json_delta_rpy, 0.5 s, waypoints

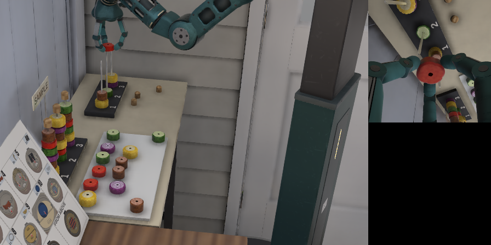R 603 18 210, -1 0 -100, -85 53 1, 33, tips 0 -24 152, 22 13 152, -22 13 152. Base. Camera -451 1400 894, 42 -77 -48, -86 -51 6

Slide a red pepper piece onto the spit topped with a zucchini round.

{"arm": {"position": {"x": 17.5, "y": -14.2, "z": -6.7}, "rotation": {"roll": -0.1, "pitch": -0.7, "yaw": -1.3}, "grip": 0.12, "thumb": {"thumb_x": 0.0, "thumb_y": 4.4, "thumb_z": -1.3}, "index": {"index_x": -5.6, "index_y": -3.0, "index_z": -1.9}, "middle": {"middle_x": 6.1, "middle_y": -3.5, "middle_z": -2.5}}, "base": {"forward": 0.1, "left": 0.0, "turn_left": 0.0}}
